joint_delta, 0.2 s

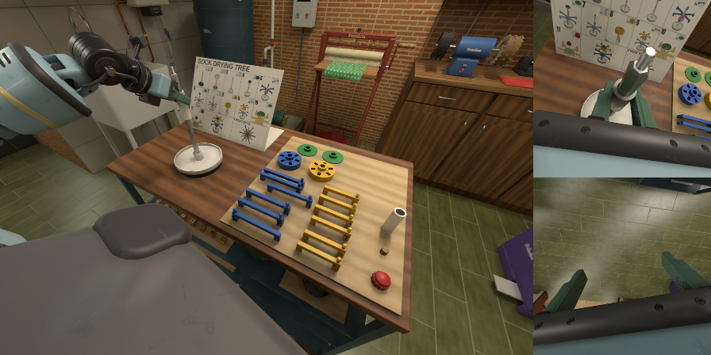R joints 156 80 -95 119 -69 113 -77, 366 -404 1081, 1 1 -100, 86 51 1, 110. L joints 131 103 -84 112 -105 60 25, 473 601 1059, 75 17 -64, 23 -97 2, 25. Torso joints 378. Base. Head 39 44. Camera 188 52 1284, 56 46 -69, 63 -78 0

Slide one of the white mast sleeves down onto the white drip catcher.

R502498502498502502501500 L473518444513464421523475 T498 E500500
